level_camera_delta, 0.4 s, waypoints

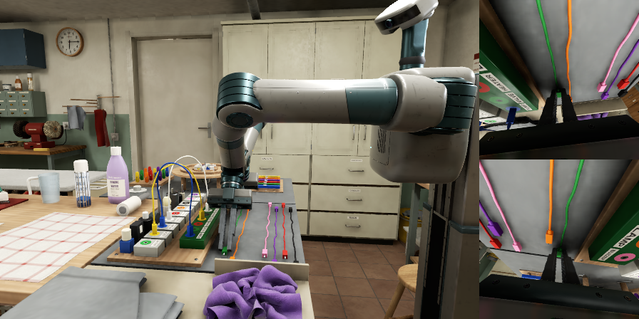R 17 370 1227, 8 78 62, -99 0 13, 12. L -39 370 805, -8 78 -62, 99 0 -13, 12. Base. Camera 387, 0 16 99, 100 0 0

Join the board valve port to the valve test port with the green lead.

R500482499493500501488 L500481500506500499488
